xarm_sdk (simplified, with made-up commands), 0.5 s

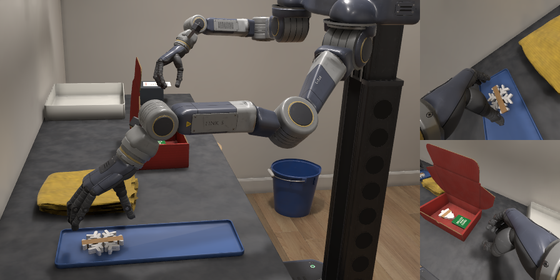R 462 -293 953, -6 42 -91, 99 13 0, 28, tips 15 25 124, 21 69 126, 4 68 125, -12 69 122, -27 71 109. L 691 435 848, 0 0 -100, -100 -10 0, 96, tips 15 10 124, 21 -102 126, 4 -104 126, -13 -104 122, -28 -103 103. Base. Camera 669 1400 1355, -19 -92 -33, -98 19 3
right.set_servo_cartesian([462.5, -292.8, 953.1, 179.9, -25.0, 97.8])
right.set_gripper_position(252)
right.move_thumb(15.0, 25.1, 124.2)
right.move_index(21.2, 68.7, 125.6)
right.move_middle(4.4, 68.5, 125.1)
right.move_ring(-12.1, 68.9, 121.9)
right.move_little(-27.3, 71.0, 109.2)
left.set_servo_cartesian([690.8, 434.6, 848.2, 179.9, -0.2, -84.5])
left.set_gripper_position(850)
left.move_thumb(14.9, 10.0, 123.7)
left.move_index(21.2, -101.8, 125.5)
left.move_middle(3.9, -104.3, 125.6)
left.move_ring(-12.8, -104.4, 121.5)
left.move_little(-28.2, -102.8, 103.2)
base.move(0.0, 0.0, 0.0)

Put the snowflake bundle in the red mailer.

right.set_servo_cartesian([462.5, -293.0, 953.0, 179.9, -25.0, 97.8])
right.set_gripper_position(253)
right.move_thumb(15.1, 25.0, 124.2)
right.move_middle(4.4, 68.1, 125.1)
right.move_ring(-12.0, 68.5, 121.8)
right.move_little(-27.4, 70.3, 109.2)
left.set_servo_cartesian([691.0, 433.2, 845.2, 180.0, -0.1, -84.4])
left.set_gripper_position(846)
left.move_thumb(14.9, 10.2, 124.0)
left.move_index(21.3, -103.8, 125.3)
left.move_middle(3.9, -103.9, 125.5)
left.move_ring(-12.7, -103.6, 121.5)
left.move_little(-27.6, -102.3, 104.0)
base.move(0.0, -0.2, 0.0)
